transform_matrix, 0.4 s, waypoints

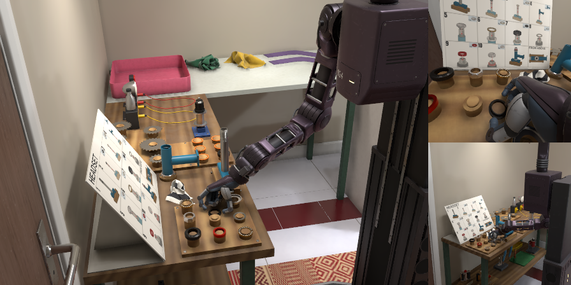R 453 -65 816, 27 48 -84, 86 -51 -2, 31, tips 13 9 91, 13 69 91, 5 37 62, -8 34 56, -18 33 50. Base. Camera 611 913 1557, -15 -88 -46, -98 19 -4
matrix: 0.435 0.860 0.267 0.453 0.716 -0.510 0.477 -0.065 0.546 -0.017 -0.838 0.816; gripper: 0.031; thumb: 0.013 0.009 0.091; index: 0.013 0.069 0.091; middle: 0.005 0.037 0.062; ring: -0.008 0.034 0.056; little: -0.018 0.033 0.050
base: 0.000 0.000 0.000

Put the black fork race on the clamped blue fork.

matrix: 0.435 0.860 0.267 0.454 0.716 -0.510 0.477 -0.065 0.547 -0.016 -0.837 0.810; thumb: 0.013 0.009 0.090; middle: 0.005 0.037 0.063; little: -0.018 0.033 0.051
